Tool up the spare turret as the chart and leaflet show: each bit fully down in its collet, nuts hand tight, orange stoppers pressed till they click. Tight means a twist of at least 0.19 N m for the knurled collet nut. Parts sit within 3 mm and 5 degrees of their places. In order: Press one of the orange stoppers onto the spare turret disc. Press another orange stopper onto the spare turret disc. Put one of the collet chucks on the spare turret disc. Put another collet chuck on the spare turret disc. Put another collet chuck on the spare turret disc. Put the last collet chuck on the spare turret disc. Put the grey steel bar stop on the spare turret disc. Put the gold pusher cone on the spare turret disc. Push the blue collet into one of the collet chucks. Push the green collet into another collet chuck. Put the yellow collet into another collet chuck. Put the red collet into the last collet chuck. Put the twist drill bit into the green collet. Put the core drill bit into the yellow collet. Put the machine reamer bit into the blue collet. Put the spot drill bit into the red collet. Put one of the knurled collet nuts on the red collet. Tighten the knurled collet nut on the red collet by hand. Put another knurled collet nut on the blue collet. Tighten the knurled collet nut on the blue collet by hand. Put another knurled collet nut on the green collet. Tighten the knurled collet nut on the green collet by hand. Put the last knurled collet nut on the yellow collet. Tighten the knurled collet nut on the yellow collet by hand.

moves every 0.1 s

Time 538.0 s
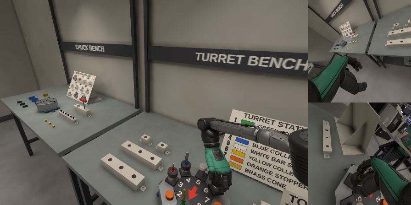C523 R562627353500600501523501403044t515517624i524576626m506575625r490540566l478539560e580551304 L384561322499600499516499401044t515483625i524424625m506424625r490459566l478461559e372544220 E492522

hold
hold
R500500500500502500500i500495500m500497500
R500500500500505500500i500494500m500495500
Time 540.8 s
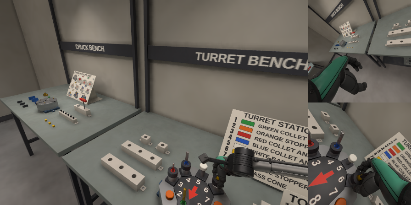C523 R563627354498600499530501595034t516520624i525569626m506568625r490542556l478542551e617547275 L384561321499600499516499401044t515483625i524424625m506424625r490459566l478461559e372544220 E492522

R502500498500555499500
R501500498500555499500e470507535
R501499498500554499500
R500499498500554499500
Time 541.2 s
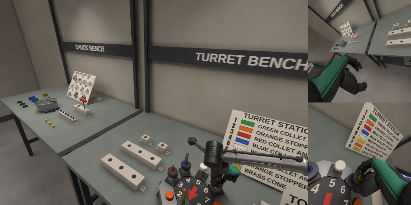C523 R563627353498600501589501546034t516519624i525568626m506568625r490542556l478542551e605551288 L384562322499600499516499401044t515483625i524424625m506424625r490459566l478461559e372544220 E492522

R500499498500554500500e467511526
R499499498500554500500
R499499498499552500500
R499499499499542500500
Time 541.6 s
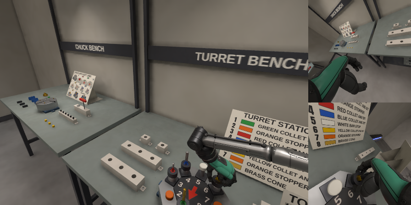C523 R562627353499600501596501472034t515519624i525567626m506568625r490542556l478542551e592556297 L384561321499600499516499401044t515483625i524424625m506424625r490459566l478461559e372544220 E492522

R499499499500530499500
R499499499500516499500
R499499499500505500500
hold
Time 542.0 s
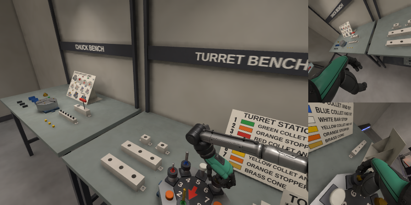C523 R562627353500600501588501453034t515519624i525567626m506568625r490542556l478542551e587559299 L384561321499600499516499401044t515483625i524424625m506424625r490459566l478461559e372544220 E492522

hold
R500499500500497500500t501513498i498492498m500495498r500501500
R500499500500495500500t500504500i499498500m500498500r500501500
R500499500500490500500t500499500i500501500m500501500r500499500e505493499
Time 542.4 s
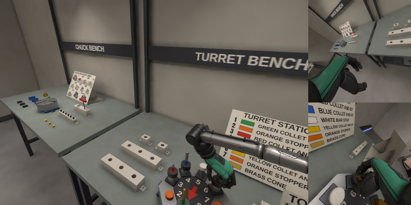C523 R562627353500600501590501457036t516518624i525568626m506568625r490543556l478542551e588559299 L384561321499600499516499401044t515483625i524424625m506424625r490459566l478461559e372544220 E492522

R500499500500482501500t500499500i500501500m500501500r500499500
R501499501500467501500t499498500i500502500m500502500
R502499501500453500500t499498500i500502500m500502500
R502500501500446500500t499496500i500506500m500506500r500500502l500499501
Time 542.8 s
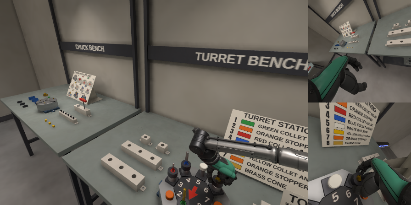C523 R563627353499600500600501499040t515516624i525571626m506570625r490542556l478542551e595555295 L384561321499600499516499401044t515483625i524424625m506424625r490459566l478461559e372544220 E492522

R502500500500445500500t500498500i499507499r500500504l500499504e533487477
R501499500500445500500t500500499i499504499r500501505l500499503
R501500500500445500500t500503500r500499506l501499505
R501500501500445500500t500503500r500500504
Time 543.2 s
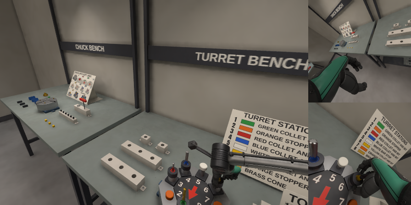C523 R563627354500600499564501577046t515515624i524576625m506576625r490541562l478540556e608550285 L384561321499600499516499401044t515483625i524424625m506424625r490459566l478461559e372544220 E492522

R501500501500444501500t500503500l500500503e528490465
R500500501500444501500r500500502l500500502
R500500501500446501500t500501500
R500500501500453501500e510492484
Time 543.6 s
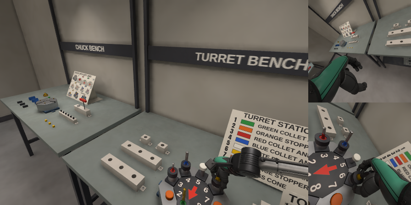C523 R563627354501600498490502599044t515518624i524576625m506576625r490541565l478540558e618547272 L384561322499600499516499401044t515483625i524424625m506424625r490459566l478461559e372544221 E492522

R501499502500461501500r500499501l501500501
R501499502500465501500
R500500501500466501500r500499501l501499501
R500499501500467501500
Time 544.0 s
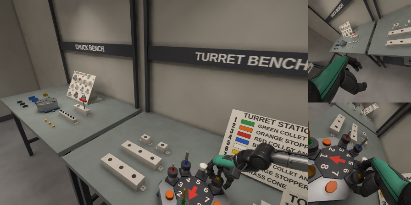C523 R563627354501600499443502582044t515517624i524576625m506576625r490540566l479539559e619545270 L384561321499600499516499401044t515483625i524424625m506424625r490459566l478461559e372544220 E492522

R500499501500468501500
R500500501499465500500
R499500501499460500500e489512516
R498499501500455501500
